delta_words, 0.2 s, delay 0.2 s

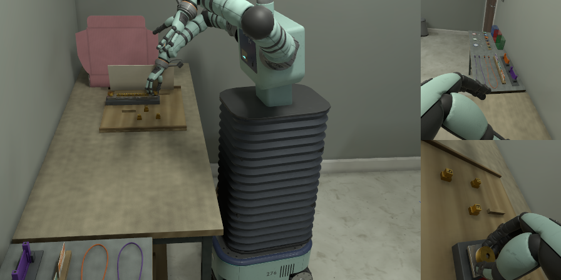R -230 801 2008, 0 100 0, -70 0 -71, 17, tips 11 25 104, 18 55 105, 4 55 104. L -151 402 1440, -78 63 -4, -24 -24 94, 81, tips 13 10 103, 18 -89 104, 3 -89 105. Base. Camera 860, 1 46 89, 100 -2 0

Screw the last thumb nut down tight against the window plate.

R left 2 cw 27 close 16t506527489i499482493m500493497 L away 1
